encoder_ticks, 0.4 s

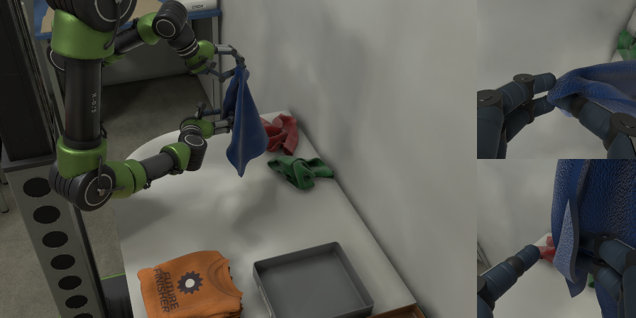R joints -35 -22 95 98 -40 -11, 394 85 261, 81 57 -18, 58 -82 0, 30, tips 0 -24 145, 12 23 147, -12 22 147. L joints -35 -19 140 -9 -96 39, 437 77 417, 91 0 -42, -42 -17 -89, 0, tips 0 6 142, 12 -9 145, -12 -8 144. Torso joints 837. Base. Camera 61 -1103 1152, 23 72 -65, 95 -30 0
1649,1801,3125,3161,1587,1927,30,0,-24,145,12,23,147,-12,22,147,1644,1828,3641,1945,958,2487,0,0,6,142,12,-9,145,-12,-8,144,837,0,0,2048

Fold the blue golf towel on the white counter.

1650,1801,3125,3162,1587,1927,30,0,-25,145,12,23,147,-12,22,147,1644,1828,3641,1945,959,2488,0,0,-17,128,12,11,135,-12,10,135,837,0,0,2048
